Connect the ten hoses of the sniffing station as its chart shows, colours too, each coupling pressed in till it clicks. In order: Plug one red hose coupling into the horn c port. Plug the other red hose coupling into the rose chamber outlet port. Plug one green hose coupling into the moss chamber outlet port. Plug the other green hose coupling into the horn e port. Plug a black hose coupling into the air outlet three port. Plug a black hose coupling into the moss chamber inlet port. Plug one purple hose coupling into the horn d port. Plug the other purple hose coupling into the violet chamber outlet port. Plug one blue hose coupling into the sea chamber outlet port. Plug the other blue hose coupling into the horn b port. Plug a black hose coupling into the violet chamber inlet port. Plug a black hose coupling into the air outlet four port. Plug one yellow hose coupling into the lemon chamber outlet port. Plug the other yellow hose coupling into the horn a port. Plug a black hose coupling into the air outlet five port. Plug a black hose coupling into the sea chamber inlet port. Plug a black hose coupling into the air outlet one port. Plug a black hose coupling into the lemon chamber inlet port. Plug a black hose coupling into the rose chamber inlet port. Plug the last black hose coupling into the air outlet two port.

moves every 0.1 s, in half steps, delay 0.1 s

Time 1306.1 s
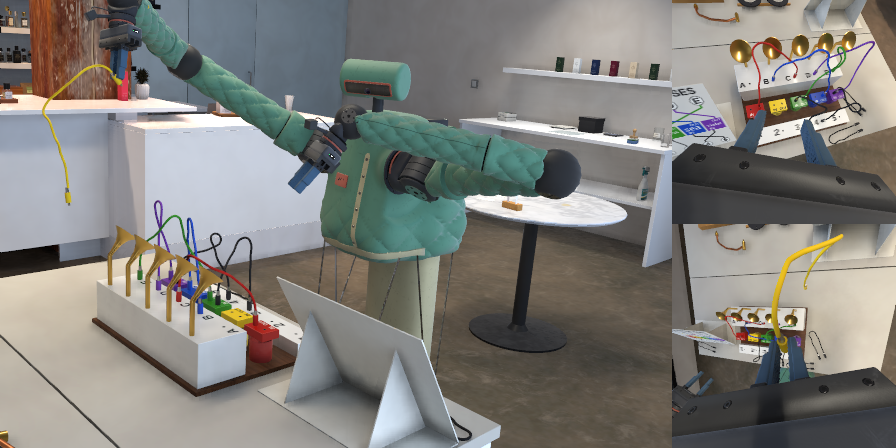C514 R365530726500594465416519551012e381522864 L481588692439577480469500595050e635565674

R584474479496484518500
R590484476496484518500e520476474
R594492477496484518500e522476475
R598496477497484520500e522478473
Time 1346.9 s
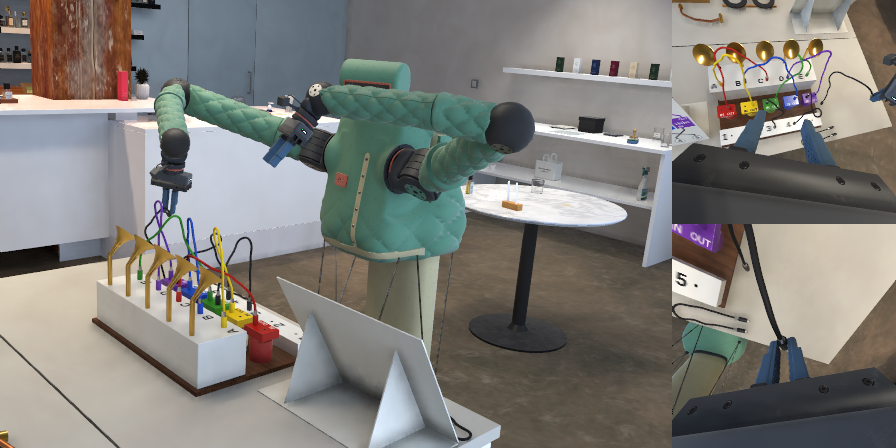C514 R384631787488599509402487514012e367553903 L461579723441578478465500594050e605540671

R520424487470488516500 L448530584e389464503
R526422485469488518500 L451540578e386472504
R530426486471490518500 L455548575500502500500e388482507
R530432488473490516500 L460558571e388492507
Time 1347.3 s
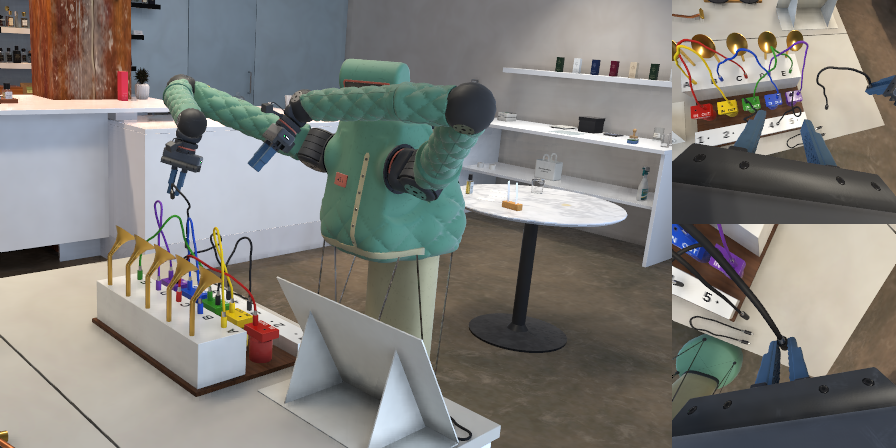C514 R388616784476596487403477510012e370550912 L449586740440578479467500594050e582530673

R528440488476490513500 L460568569500502502500e384502506
R522450489480492511500 L461574565500502502500e384510506
R519456491482494512500 L461576561500504502500e386518508
R517464492487496508500 L466572556e394524509
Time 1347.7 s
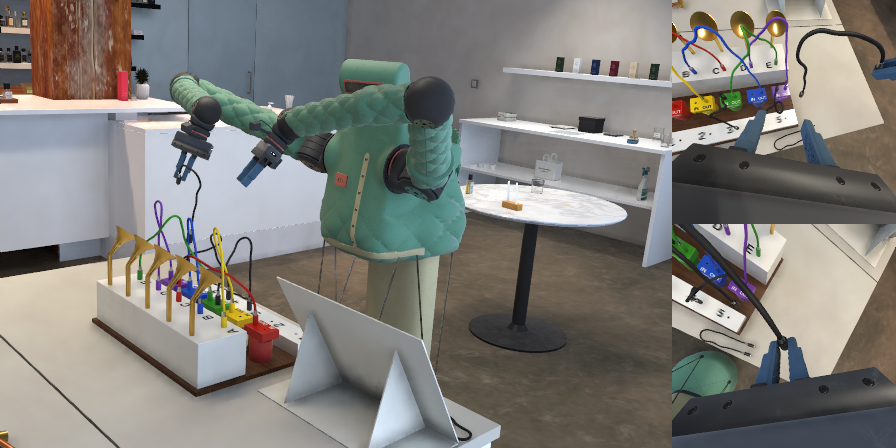C514 R392604782468590470405469508012e372548918 L440601754440577480468500595050e559528675

R517470494489496507500 L471564550e402526510
R513478496493496505500 L475554547e412526512
R510484497495498503500 L478546541e424526510
R506492499498498502500 L483538532e441526506
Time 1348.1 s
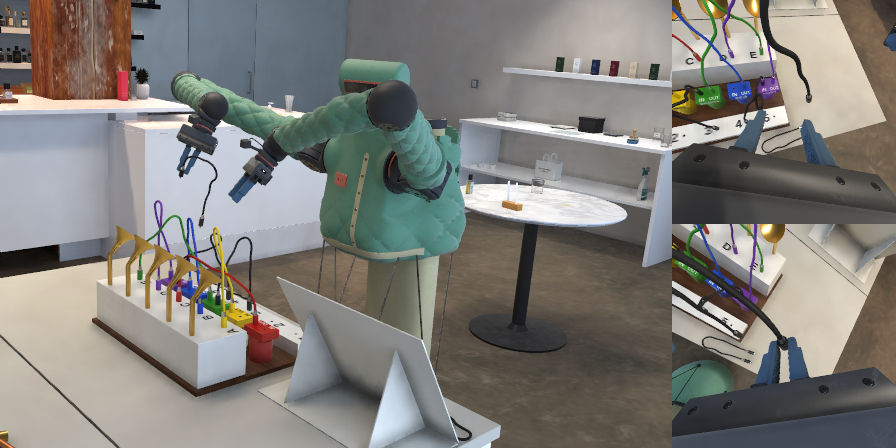C514 R394600781465586464406466508012e373547920 L434614764439577480469500595050e539532678

L488530525500502502500e453522508
L494520515
L497510510
L501502504
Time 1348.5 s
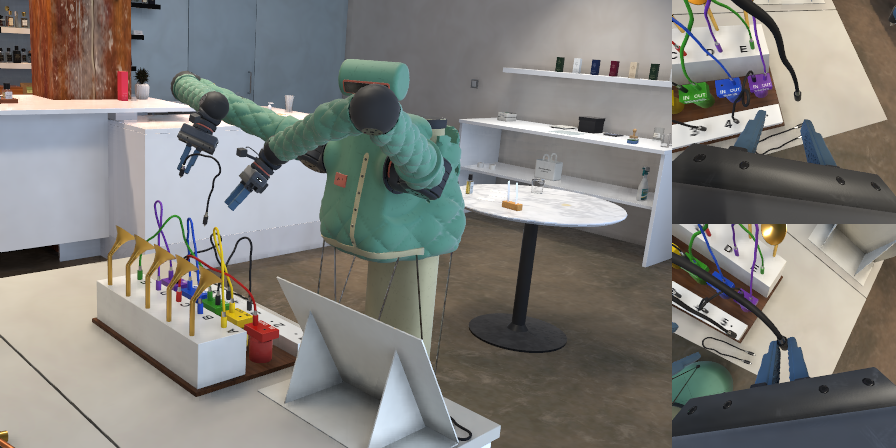C514 R395599781465586463407465508012e373547920 L431621769439577481470500595050e529535680

L504498503
hold
R504496501
L502498500
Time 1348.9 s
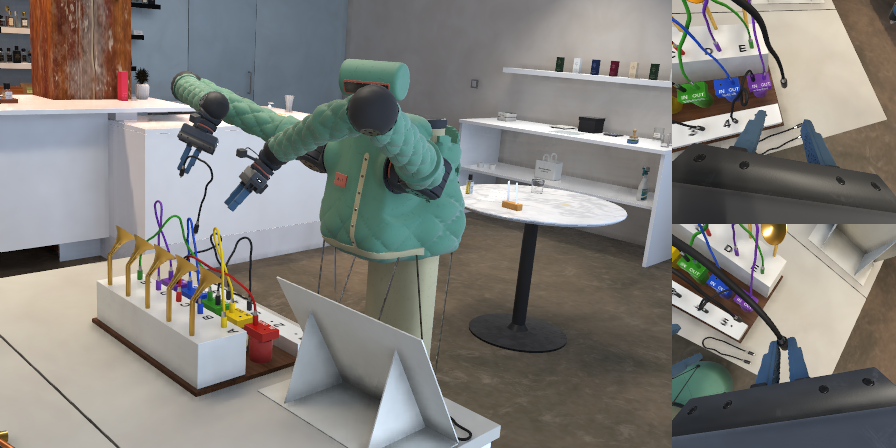C514 R395599781465586463407465508012e373547920 L431621769439577481470500595050e528535680

hold
R504496499
R507496495 L505498497
hold
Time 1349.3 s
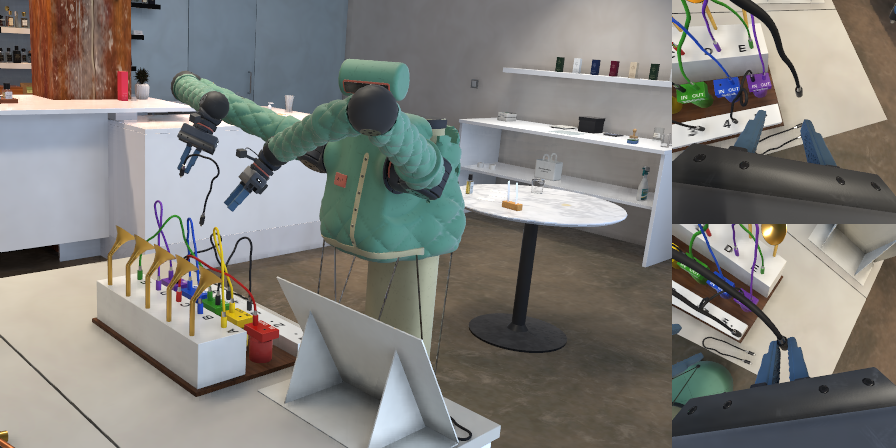C514 R395599781465586463407465508012e373547920 L430621769439577481470500595050e528535680

hold
hold
hold
hold
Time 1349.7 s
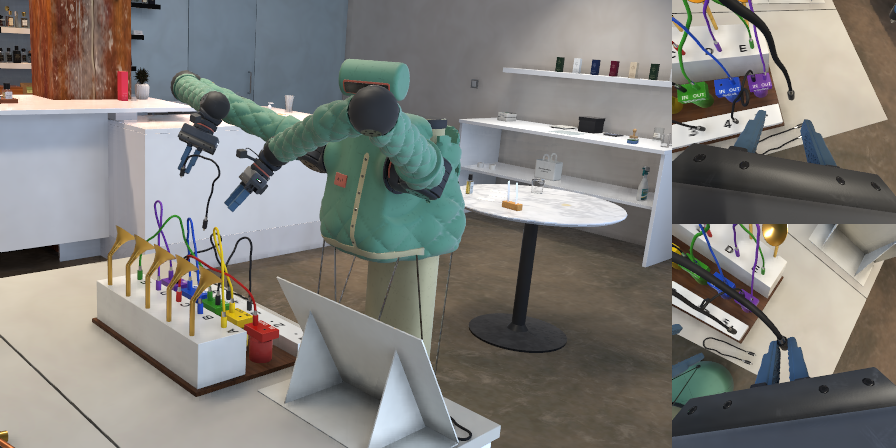C514 R395599780465586463407465508012e373547919 L431621769439577481470500595050e528536680

hold
hold
hold
hold
